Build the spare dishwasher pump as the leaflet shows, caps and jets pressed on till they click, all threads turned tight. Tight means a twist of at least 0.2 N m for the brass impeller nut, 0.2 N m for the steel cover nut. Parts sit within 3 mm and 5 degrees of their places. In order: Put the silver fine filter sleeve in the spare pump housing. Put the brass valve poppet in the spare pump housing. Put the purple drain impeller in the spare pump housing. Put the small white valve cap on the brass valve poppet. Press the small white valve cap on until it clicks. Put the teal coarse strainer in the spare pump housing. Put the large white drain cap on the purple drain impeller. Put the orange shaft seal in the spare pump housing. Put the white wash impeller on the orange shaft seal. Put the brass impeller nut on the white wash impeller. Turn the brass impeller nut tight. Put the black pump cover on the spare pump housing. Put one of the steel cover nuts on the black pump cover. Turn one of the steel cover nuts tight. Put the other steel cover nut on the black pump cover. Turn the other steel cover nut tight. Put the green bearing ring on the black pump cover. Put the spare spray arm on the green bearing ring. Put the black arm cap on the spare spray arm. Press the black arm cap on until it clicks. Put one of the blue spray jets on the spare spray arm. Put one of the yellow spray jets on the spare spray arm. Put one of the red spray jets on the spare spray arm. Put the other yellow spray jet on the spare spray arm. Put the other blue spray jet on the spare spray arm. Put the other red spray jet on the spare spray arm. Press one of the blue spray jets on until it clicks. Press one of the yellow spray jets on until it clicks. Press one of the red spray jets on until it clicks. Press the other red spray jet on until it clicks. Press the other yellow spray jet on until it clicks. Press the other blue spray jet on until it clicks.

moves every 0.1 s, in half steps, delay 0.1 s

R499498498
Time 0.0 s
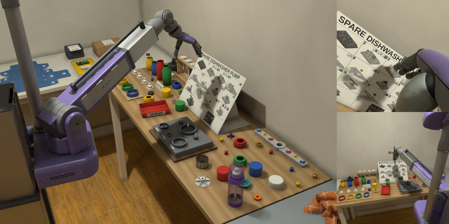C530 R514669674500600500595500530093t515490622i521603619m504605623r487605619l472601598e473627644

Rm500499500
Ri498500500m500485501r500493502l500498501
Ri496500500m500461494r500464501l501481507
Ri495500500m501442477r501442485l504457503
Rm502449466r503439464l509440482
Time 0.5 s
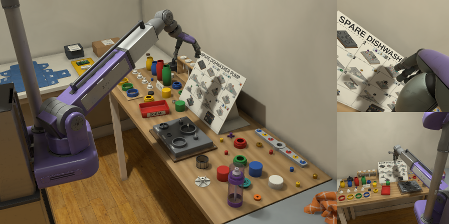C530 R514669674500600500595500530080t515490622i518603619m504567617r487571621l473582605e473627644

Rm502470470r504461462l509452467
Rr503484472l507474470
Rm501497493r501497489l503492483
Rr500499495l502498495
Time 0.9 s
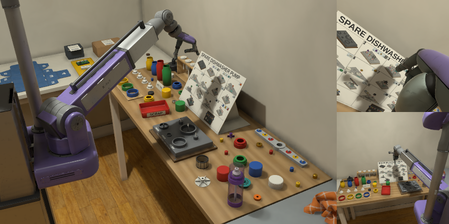C530 R514669674500600500595500530065t515490622i516603619m506537588r491532581l481533573e473627644

R503502480500496500500r500499497l501499498
R505506454500492500500
R509512422500486500500
R512518400500480500500
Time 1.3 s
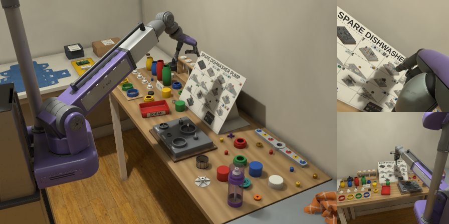C530 R515671666500600500594500535065t515490622i516603619m507537587r491531579l482532571e474629635

R513520386500476500500
R514520382500476500500r500500499
R514520382500478500500
R514522382500478500500
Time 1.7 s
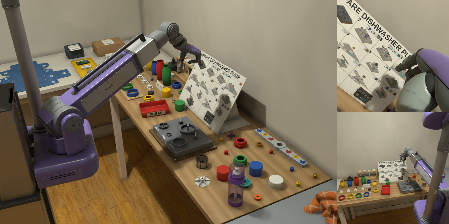C530 R518675642500600500587500550065t515490622i516603619m507537587r491531579l482532571e477634611

R514522382500476500500
R516522383500476500500
R516522384500478500500
R515522380500478500500
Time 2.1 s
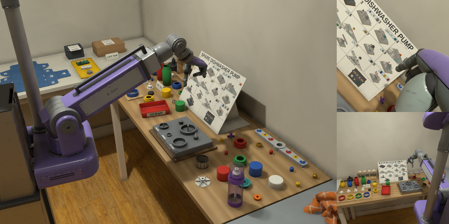C530 R521680619500600501577499564065t515490622i516603619m507537587r491532579l482532571e480639588

R515522380498476500500
R514522382498476500500
R516522384498476501500
R515520388500478502500
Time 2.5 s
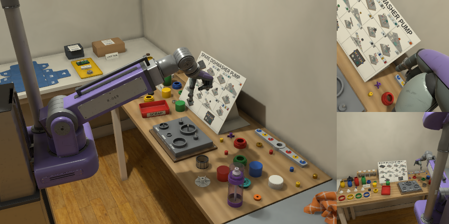C530 R524685595500600500565499576065t515490622i516603619m507537587r491532579l482532571e485643567

R514518402500480500500
R508514426498486500500
R505508456498492500500
R501502480
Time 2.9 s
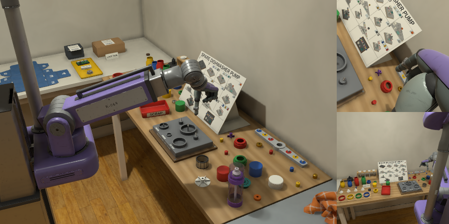C530 R526688580500600501557499582065t515490622i516603619m507537587r491532579l482532571e489645553

hold
hold
R500504500500498500500
R499522496500488500500
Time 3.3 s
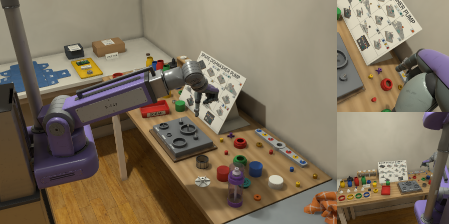C530 R526688579500600500556500583065t515490622i516603619m507537587r491532579l482532571e490645553

R496546491500478500500
R495572486499468498500
R494590482499462494500
R492598482500460492500
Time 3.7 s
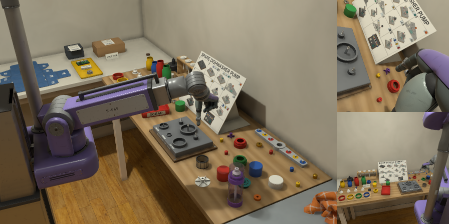C530 R526702577502600500538499593065t515490622i516603619m507537587r491532579l482532571e493656549

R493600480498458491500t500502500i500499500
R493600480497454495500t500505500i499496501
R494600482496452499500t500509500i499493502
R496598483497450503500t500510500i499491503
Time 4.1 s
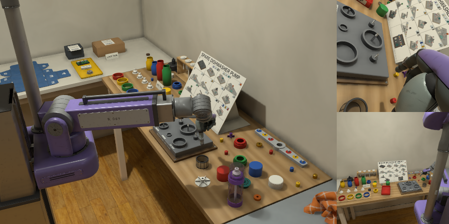C530 R524723573506600500507499600058t515495622i515599620m507537587r491532579l482532571e498673546

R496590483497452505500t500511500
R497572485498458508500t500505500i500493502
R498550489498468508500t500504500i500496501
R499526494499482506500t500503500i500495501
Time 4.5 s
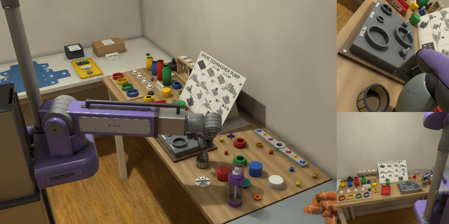C530 R524739570501600500477500597044t515504622i515591622m507537587r491532579l482532571e508686545

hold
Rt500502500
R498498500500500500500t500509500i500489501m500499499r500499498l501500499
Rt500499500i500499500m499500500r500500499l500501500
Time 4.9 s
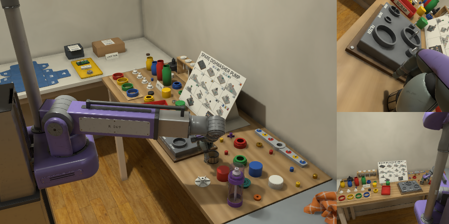C530 R524740570500600500474500597037t515508622i515585623m507536586r491531579l482532570e509687545

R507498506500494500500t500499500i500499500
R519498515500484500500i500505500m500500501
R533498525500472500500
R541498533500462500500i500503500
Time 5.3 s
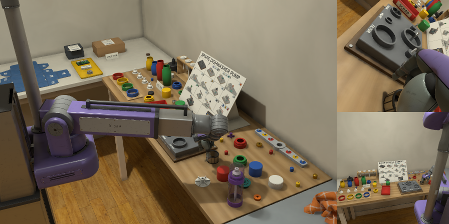C530 R527740573500600500464500593039t515507622i515586623m506536587r491532578l482533570e516687548

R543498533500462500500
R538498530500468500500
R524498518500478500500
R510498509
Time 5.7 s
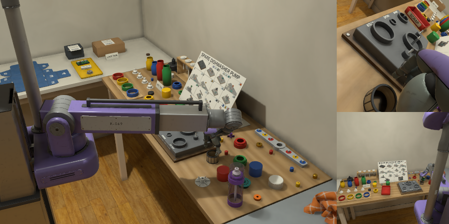C530 R535740579500600500444500583039t515507622i515587622m506536587r491532578l482533570e529687556

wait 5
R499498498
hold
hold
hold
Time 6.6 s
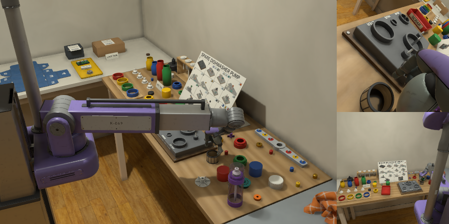C530 R535740579500600500443500582039t515507622i515588622m506536587r491532578l482533570e529687557

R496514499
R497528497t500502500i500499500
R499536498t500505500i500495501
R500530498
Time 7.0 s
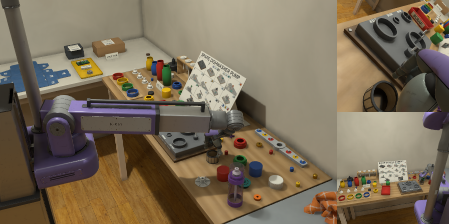C530 R535744579500600500443500582037t515509622i515586623m506536587r491532578l482533570e529691556

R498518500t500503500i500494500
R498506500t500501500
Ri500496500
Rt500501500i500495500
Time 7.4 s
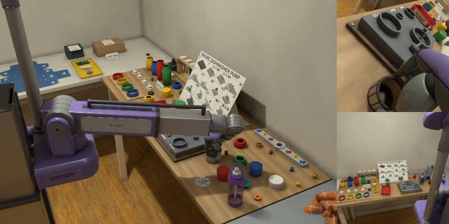C530 R535747579500600500443500582031t515512622i515580623m506536587r491532578l482533570e529693557

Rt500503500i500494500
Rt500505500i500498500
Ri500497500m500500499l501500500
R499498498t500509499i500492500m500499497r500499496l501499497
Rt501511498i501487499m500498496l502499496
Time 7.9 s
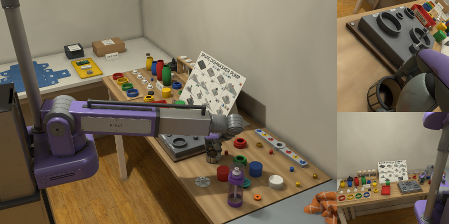C530 R535747579500600500443500582028t515513622i515578623m506536587r491532578l482532570e529693557

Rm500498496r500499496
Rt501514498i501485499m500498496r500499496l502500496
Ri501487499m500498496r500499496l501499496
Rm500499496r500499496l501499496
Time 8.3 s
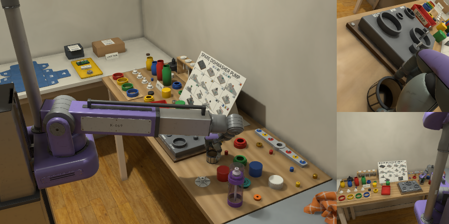C530 R535747579500600500443500582026t515513622i515576623m506534581r491530574l483531565e529693556

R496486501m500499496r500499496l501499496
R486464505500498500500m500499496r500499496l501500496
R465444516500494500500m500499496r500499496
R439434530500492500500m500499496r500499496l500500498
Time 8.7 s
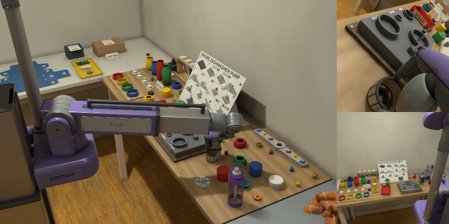C530 R533743579500600500442500582026t515513622i515575623m507532577r492529569l484530559e526688558

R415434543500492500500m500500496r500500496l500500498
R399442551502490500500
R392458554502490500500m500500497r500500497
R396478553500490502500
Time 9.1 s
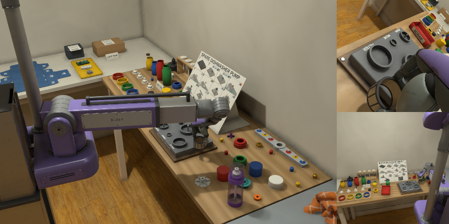C530 R516730589501600500437501578026t515513622i515575623m507532572r492529566l483531557e508678567

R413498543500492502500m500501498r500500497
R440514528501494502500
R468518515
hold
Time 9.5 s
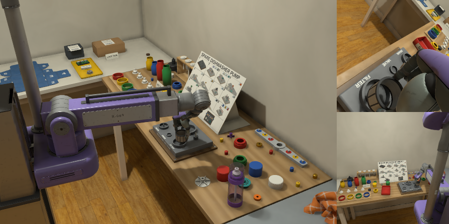C530 R500731597500600499433501574026t515513622i515575623m507533570r492528565l483531556e497679573

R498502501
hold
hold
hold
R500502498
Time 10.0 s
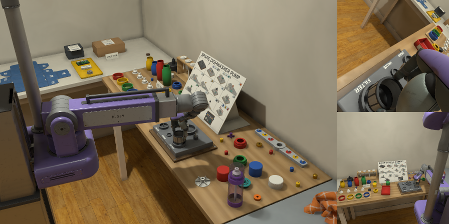C530 R500731597500600500433500574026t515513622i515575623m507533570r492528565l483531556e497680573

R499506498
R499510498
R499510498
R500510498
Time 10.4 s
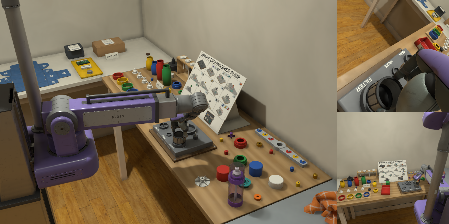C530 R500733597500600500433500574026t515513622i515575623m507533570r492528565l483531556e497681573

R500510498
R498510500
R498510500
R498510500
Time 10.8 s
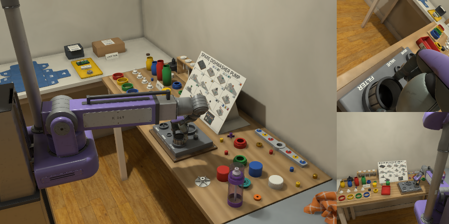C530 R499736597500600500433500574026t515513622i515575623m507533570r492528565l483531556e497683573

R500510498
hold
hold
hold
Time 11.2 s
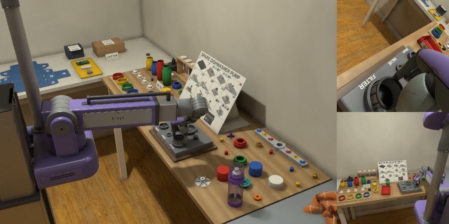C530 R500737597500600500433500574026t515513622i515577623m507533570r492528565l483531556e497684573

Rt500511498i501490499
Rt500504500i500497500r500500499
R499500498500498500500t500499500i500501500r500500499l500500499
Rr499500500l500500499
Rt500499500r499500500l500500501
R500498500t500499500i500501500r500501500l500500501
Rt500497500i500503500r501500500
Rt500493499i500508499m500500505r500500503l500500502
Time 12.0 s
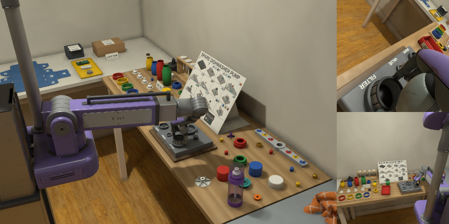C530 R500737597500600500433500574030t515511622i515579623m507533570r492529565l483531556e497684573

Rt500492499i500510499m500501510r500499505l500500508
Rt500496499i500507499m500502511r499502509l500500507
Rt500500501i500502500m500503510l500501510
R502488499500502500500t500504500i500494500m500503508r499503507l500502509
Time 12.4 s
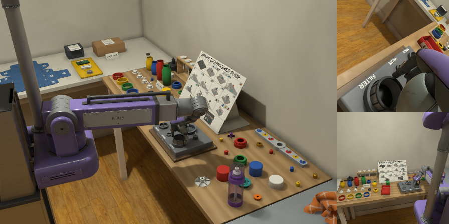C530 R500737597500600500433500574042t515504622i515588622m507534582r491530573l483531564e497684573

R507468498500504500500t500507500i500490500
R519456496500516498500t500509500i500488501
R536458496501534494500t500509500l500501502
R552468496502550492500t500507500i500494500
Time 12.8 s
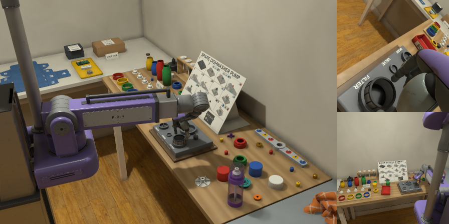C530 R504730597501600500442501581028t515513622i515576623m507536587r491532579l482532570e498678571

R565476495504556493500t500506500i500495500
R573484495503558495500t500506500i500495500
R575488496503556497500t500507500
R577488496502554500500t500498500i500496500
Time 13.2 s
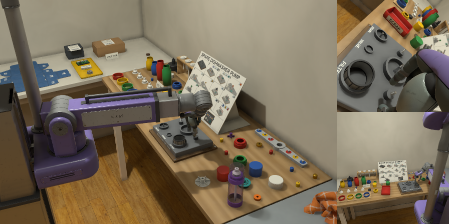C530 R518726596504600500478501597017t515521622i515570623m507536587r491532579l482532570e501675566

R577488496501552502500t501503499i501493499m500499498r500499497l500500499
R575488496501552504500t500502500i500501500m499500500r500500499l500500501
R575488496501552504500t500505500i500502500
R575490496501550502500t500501500i500501500m500500501l500500501
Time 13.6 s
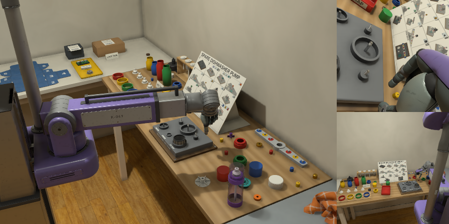C530 R533724596501600500514500599014t515523622i515568623m506536586r491532578l482532570e508674564

R575490496500552502500t500505499i500494499m500499498r500499497l501500499
R571490495500550500500t501509497i501489498m501498496r500499496l502499496
R561490496500544498500m500498496r500499496
R544492498500532498500t499498501i499507501m500501502r500500501l500501502
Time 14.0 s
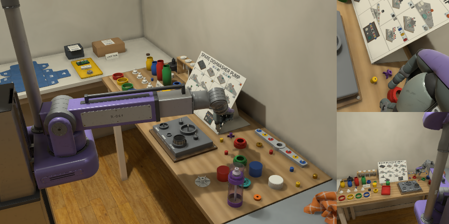C530 R548722595499600500546500589001t516531620i516559621m507535583r491531575l483531567e514672565

Rl500501502
R504498499
R499498498t500498501l500501502
hold
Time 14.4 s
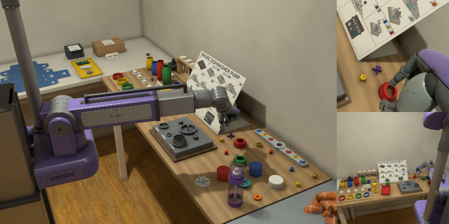C530 R551722595500600500552500585012t515526622i515569623m506536586r491531578l482532569e515672566

B500499500
B503493500
B509482500
B515468500
B520456500
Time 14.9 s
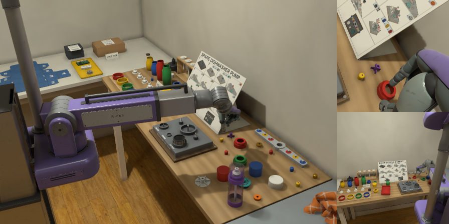C530 R554722591500600500552500586012t515526622i515569623m506536587r491531578l482532570e520672560

B523449501
B526445501
B526444500
B525446500
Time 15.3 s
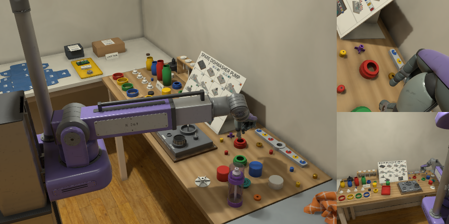C530 R570722574500600500552500586012t515526622i515569623m506536587r491531578l482532570e536672542

B521453500
B517462500
B512474500
B506488500
